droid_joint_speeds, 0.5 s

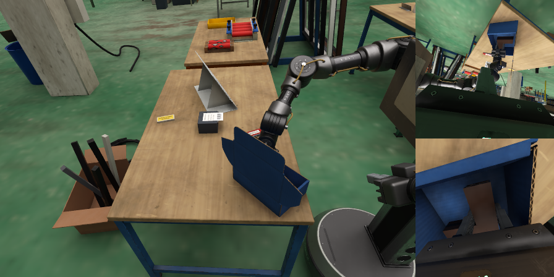R joints 87 -1 -123 65 -58 10 29, 574 -62 803, 0 0 -100, -74 -67 0, 43. L joints 115 82 -93 136 -50 32 93, 376 266 1157, 15 -75 -65, 97 25 -7, 0. Torso joints 755. Base. Camera 713 655 1633, 11 -75 -65, -99 -7 -9

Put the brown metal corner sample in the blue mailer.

[0.00, -0.01, 0.00, -0.01, 0.00, 0.00, 0.00, 0.50, 0.00, 0.00, 0.00, 0.00, 0.00, 0.00, 0.00, 1.00, 0.000, 0.000, 0.000, 0.000]
